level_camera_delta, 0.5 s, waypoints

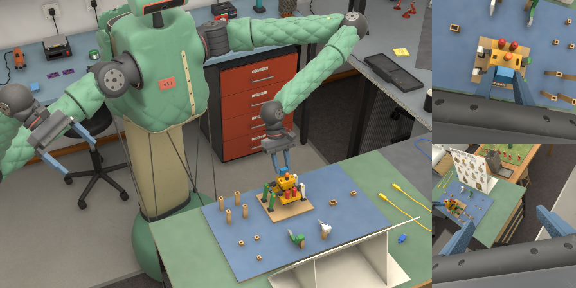R -399 846 971, 68 67 -29, -44 6 -90, 110. L 189 1232 1307, 17 89 -42, -93 0 -37, 33. Base. Camera 1395, -3 65 76, 100 4 0

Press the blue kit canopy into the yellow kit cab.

R499500500 L499503500500500500468 B500500500
